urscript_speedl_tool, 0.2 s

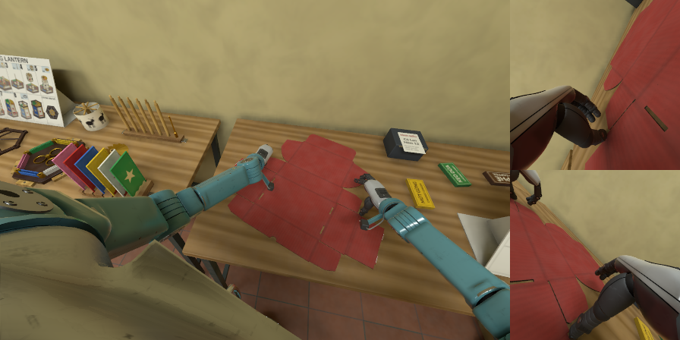R 364 614 393, 1 93 37, 4 -37 93, 96, tips 15 -10 124, 21 106 124, 4 106 125. L 28 627 574, -11 88 47, -48 37 -79, 25, tips 14 -29 124, 21 -70 125, 4 -69 125. Base. Head 30 50. Camera 648, 0 77 64, 100 0 0

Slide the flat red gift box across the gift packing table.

speedl(in_tool([-0.002, -0.072, -0.030, 0.02, 0.08, -0.20]), a=5) # right
rq_move(0) # right
set_thumb([0.000, 0.000, 0.000]) # right
set_index([0.000, 0.000, 0.000]) # right
set_middle([0.000, 0.000, 0.000]) # right
speedl(in_tool([0.037, 0.135, -0.068, -0.07, -0.07, -0.18]), a=5) # left
rq_move(161) # left
set_thumb([0.007, 0.013, -0.001]) # left
set_index([0.000, 0.000, 0.000]) # left
set_middle([0.000, 0.000, 0.000]) # left
set_base([0.000, 0.000, 0.00])
set_head([0.00, 0.00])
